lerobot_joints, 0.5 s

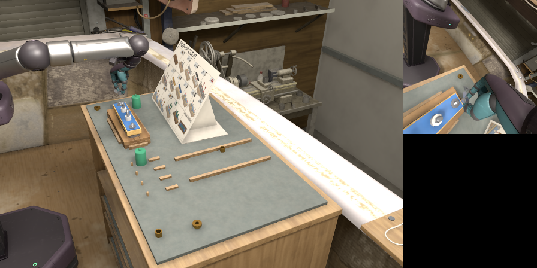R joints 48 70 71 52 -29 103 -111, 568 -146 138, -1 0 -100, -43 90 1, 4, tips 15 33 124, 16 59 125, 6 45 63, -10 43 56, -22 42 51. Torso joints 706. Base. Camera 275 -1570 792, 36 78 -52, 91 -42 0
{"j1.pos": 48.1, "j2.pos": 70.4, "j3.pos": 71.2, "j4.pos": 52.4, "j5.pos": -28.9, "j6.pos": 103.4, "j7.pos": -111.4, "grip.pos": 4, "thumb_x.pos": 15.2, "thumb_y.pos": 32.8, "thumb_z.pos": 124.1, "index_x.pos": 15.7, "index_y.pos": 59.1, "index_z.pos": 125.5, "middle_x.pos": 6.3, "middle_y.pos": 44.5, "middle_z.pos": 63.0, "ring_x.pos": -10.1, "ring_y.pos": 43.0, "ring_z.pos": 56.3, "little_x.pos": -22.0, "little_y.pos": 41.7, "little_z.pos": 51.3, "t1.pos": 705.7, "forward.pos": 0.0, "left.pos": 0.0, "turn_left.pos": 0.0}

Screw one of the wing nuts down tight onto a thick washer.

{"j1.pos": 46.2, "j2.pos": 71.5, "j3.pos": 70.5, "j4.pos": 50.8, "j5.pos": -30.6, "j6.pos": 106.1, "j7.pos": -116.2, "grip.pos": 0, "thumb_x.pos": 16.8, "thumb_y.pos": 43.6, "thumb_z.pos": 121.0, "index_x.pos": 17.7, "index_y.pos": 49.1, "index_z.pos": 122.0, "middle_x.pos": 6.3, "middle_y.pos": 44.7, "middle_z.pos": 63.6, "ring_x.pos": -10.2, "ring_y.pos": 42.8, "ring_z.pos": 56.5, "little_x.pos": -21.7, "little_y.pos": 41.8, "little_z.pos": 51.8, "t1.pos": 705.7, "forward.pos": 0.1, "left.pos": -0.2, "turn_left.pos": 0.0}
